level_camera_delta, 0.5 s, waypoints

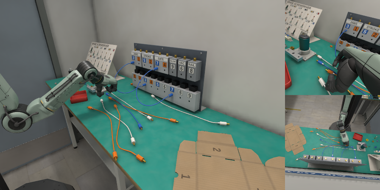R -234 389 918, -17 93 33, 65 -14 74, 18, tips 22 29 130, 23 79 130, 8 53 89, -13 49 80. Base. Camera 1194, -2 41 91, 100 5 0

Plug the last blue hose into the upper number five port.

R488521570507525526497t500504499i500501501m500500500r500500500 B500500500
